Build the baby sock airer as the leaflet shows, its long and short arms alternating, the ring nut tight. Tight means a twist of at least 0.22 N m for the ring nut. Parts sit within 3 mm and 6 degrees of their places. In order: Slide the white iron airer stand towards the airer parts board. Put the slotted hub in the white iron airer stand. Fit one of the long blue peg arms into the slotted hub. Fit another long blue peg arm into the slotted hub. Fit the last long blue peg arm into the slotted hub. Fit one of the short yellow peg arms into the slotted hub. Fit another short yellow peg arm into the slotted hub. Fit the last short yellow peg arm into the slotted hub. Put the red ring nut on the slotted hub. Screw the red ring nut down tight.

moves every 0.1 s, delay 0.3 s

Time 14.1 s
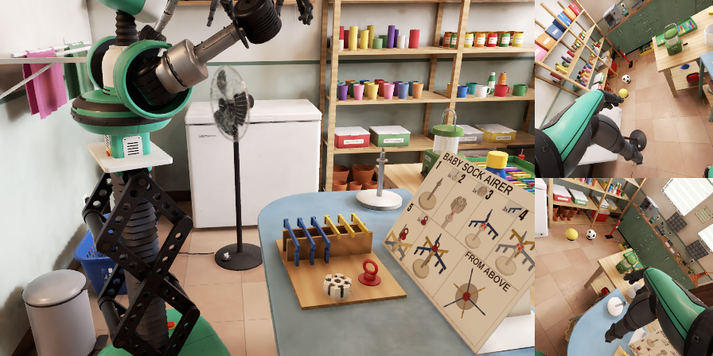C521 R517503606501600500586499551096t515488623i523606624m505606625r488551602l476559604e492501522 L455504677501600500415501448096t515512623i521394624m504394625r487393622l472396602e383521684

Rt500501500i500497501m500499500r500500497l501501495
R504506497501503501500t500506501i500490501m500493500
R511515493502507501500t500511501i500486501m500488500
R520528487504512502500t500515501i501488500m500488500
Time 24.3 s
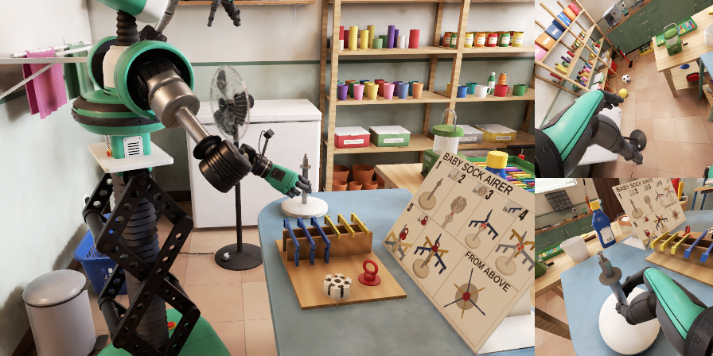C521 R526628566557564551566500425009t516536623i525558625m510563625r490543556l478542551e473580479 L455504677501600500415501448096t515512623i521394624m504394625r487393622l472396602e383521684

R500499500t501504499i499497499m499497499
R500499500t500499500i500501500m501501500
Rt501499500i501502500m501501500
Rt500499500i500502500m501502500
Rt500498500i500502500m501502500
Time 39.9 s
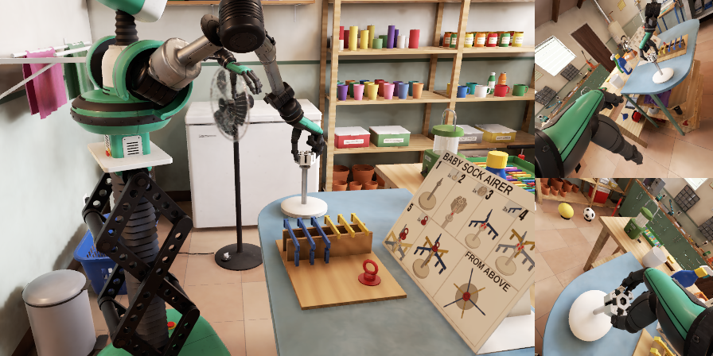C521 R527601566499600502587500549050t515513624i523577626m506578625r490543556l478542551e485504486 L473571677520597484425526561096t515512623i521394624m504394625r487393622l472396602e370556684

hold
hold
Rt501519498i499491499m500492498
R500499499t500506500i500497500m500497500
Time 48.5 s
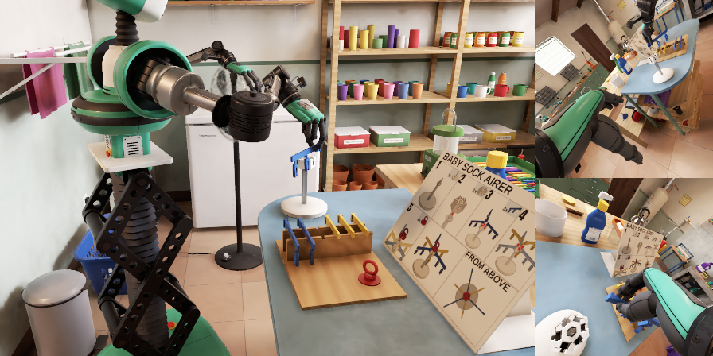C521 R532587545512599498577490437002t514537624i524554626m506554626r490543556l478542551e488552479 L473571677520597484425526561096t515512623i521394624m504394625r487393622l472396602e371556684

R481493517499514500500e513458531 Le499500500
R480492517499514500500e510463534
R480496517499514500500e507468532
R479507517500514501500e506476534
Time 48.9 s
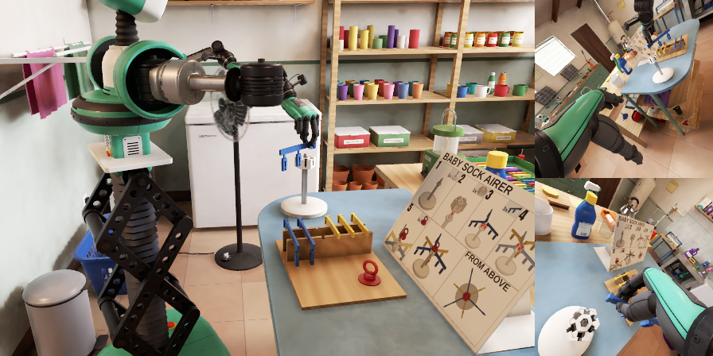C521 R527586551511599497565490425001t515538624i524553626m507554625r490543556l478542551e494536487 L473571676520597484425526561096t515512623i521394624m504394625r487393622l472396602e371556684

R481519515500512501500e505486532
R490519510500507501500e503491523
R496519503e501494513
R500511499t501513496m499494497
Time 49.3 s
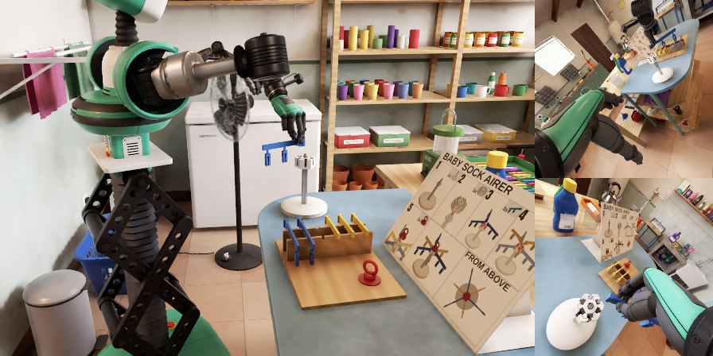C521 R518587558510599494549490414001t515538624i524553626m507554625r490543556l478542551e498523500 L473571676520597484425526561096t515512623i521394624m504394625r487393622l472396602e371557684

R500503499500500500500
Rt501510497i499494498m499495498
Ri499495498
R500500501501500500500
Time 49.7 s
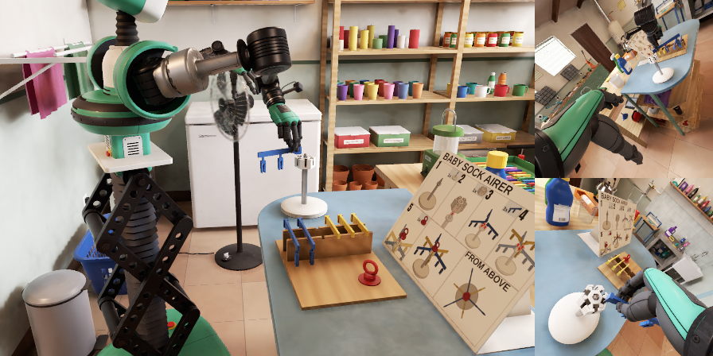C521 R517593560509599493546490412001t514537624i524553626m507554625r490543556l478542551e499520507 L473571677520597484425526561096t515512623i521394624m504394625r487393622l472396602e371556684

R501502500502500501500
R501504500503501501500
R501506500
R501505500
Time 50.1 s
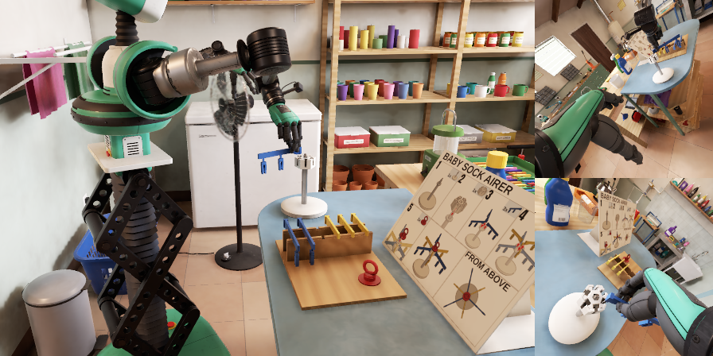C521 R517593560509599494546490412002t514537625i524553626m506554626r490543556l478542551e499520507 L473571677520597484425526561096t515512623i521394624m504394625r487393622l472396602e371556684

R500503500
hold
hold
hold
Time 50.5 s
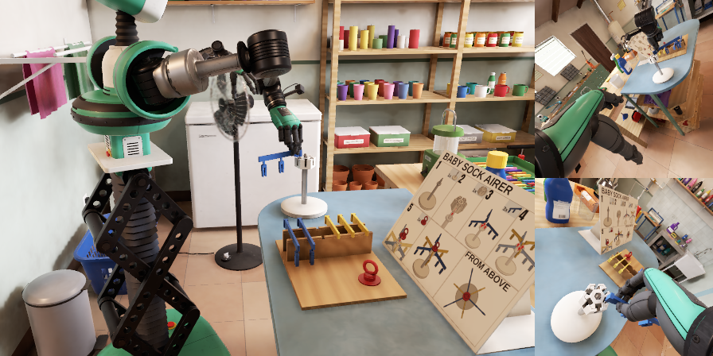C521 R517596560509600496545493411002t514537625i524553626m506554626r490543556l478542551e499521506 L473571676520597484425526561096t515512623i521394624m504394625r487393622l472396602e370556684

R500501500499500502500
R501502500499501503500
R501505500499501502500
R500506500
R500505500
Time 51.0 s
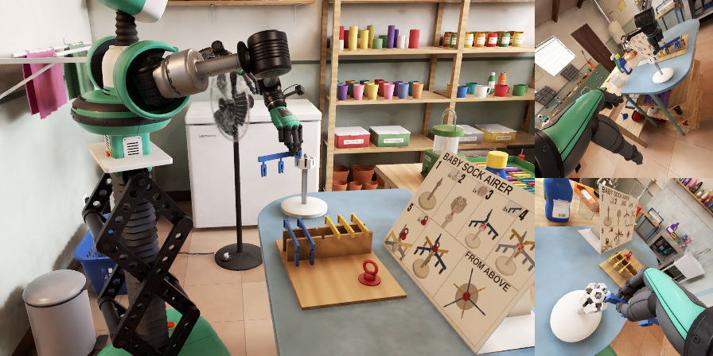C521 R517596560507600495545493411002t514537625i524553626m506554626r490543556l478542551e499521506 L473571677520597484425526561096t515512623i521394624m504394625r487393622l472396602e371556684

hold
hold
hold
R499505500
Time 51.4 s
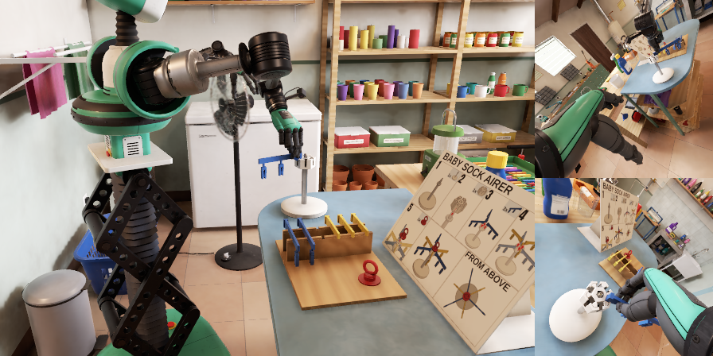C521 R517598560506600495544492411002t514537625i524553626m506554626r490543556l478542551e499522507 L473571677520597484425526561096t515512623i521394624m504394625r487393622l472396602e371556684

R499510500
R499513499500499500500
R499511499500498500500
R499506499
hold
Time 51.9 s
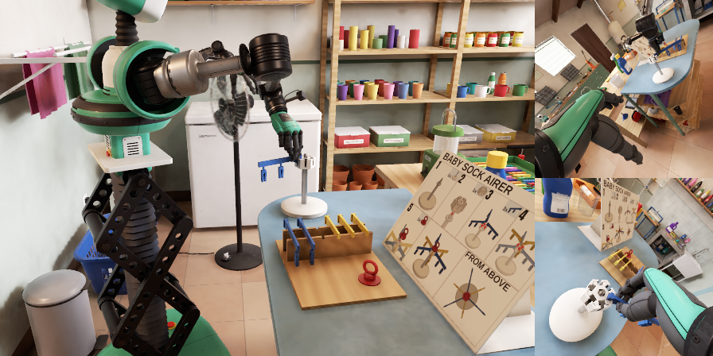C521 R517601560506600495544492411002t514537625i524553626m506554626r490543556l478542551e500523508 L473571677520597484425526561096t515512623i521394624m504394625r487393622l472396602e370556684

hold
Rt500505499i499497499m500497499
R500499499t499500500i500499500m500499500
Rt500499500i500501500m500501500
Rt500499500i500502500m500502500
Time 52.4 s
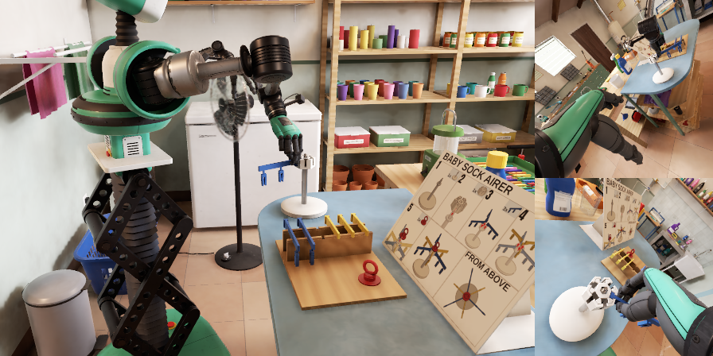C521 R517603560506600495546492411002t515537625i524553626m506554626r490543556l478542551e500524508 L473571677520597484425526561096t515512623i521394624m504394625r487393622l472396602e371556684

Rt500498500i500503500m500503500
Rt500498500i500503500m500503500
Rt500495499i500507499m500506499r500499502l501498502
Rt501497499r500498506l500499503
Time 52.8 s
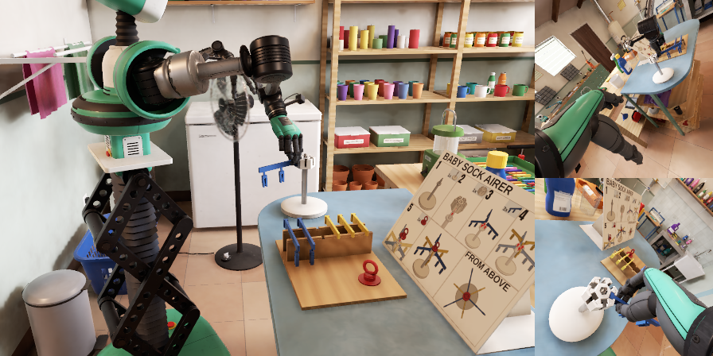C521 R517603560506600495546492411005t514535625i524555626m506556626r490543556l478542551e500524508 L473571677520597484425526561096t515512623i521394624m504394625r487393622l472396602e371556684

Ri500504500r500499505l501498506
R500496500l500499504
R500486499500499500500r500500502
R503477496500493500500r500500502l500500502e495486487
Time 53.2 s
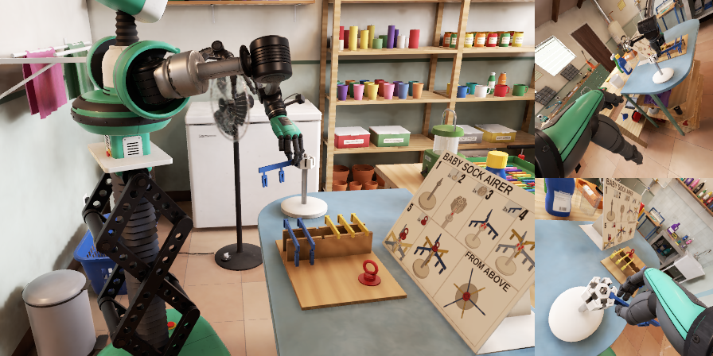C521 R517603560506600495546492411015t514531624i524561625m506561625r490541559l478541553e500524508 L473571677520597484425526561096t515512623i521394624m504394625r487393622l472396602e371556684

R511475488500479500500r500500502
R519478478500465499500r500500502
R522484472501457499500l501500501
R522488469501455499500
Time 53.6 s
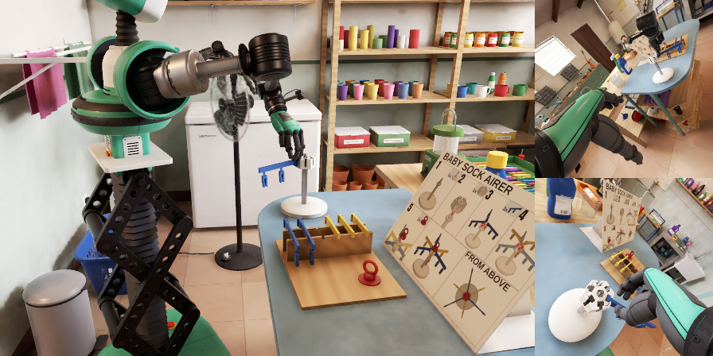C521 R517598559506600495549492413016t515531624i524562626m506563625r490541563l478539557e499522505 L473571677520597484425526561096t515512623i521394624m504394625r487393622l472396602e371556684

R521491465501456499500r500499501
R518493462501458499500l500500501
R512497454502463498500r500499501e424560435
R507501445502469498500
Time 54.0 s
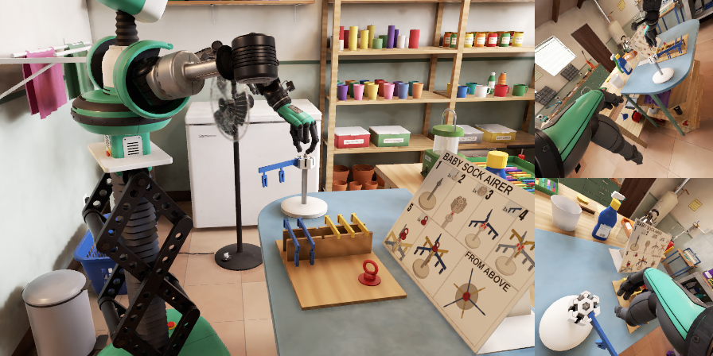C521 R526591549509600500587492451016t515531624i524562626m506563625r490541565l479539559e489524480 L473571677520597484425526561096t515512623i521394624m504394625r487393622l472396602e370556684

R499511438501477498500
R488524442501484498500
R480537449500491499500e427521488
R475544456500496499500e436512496
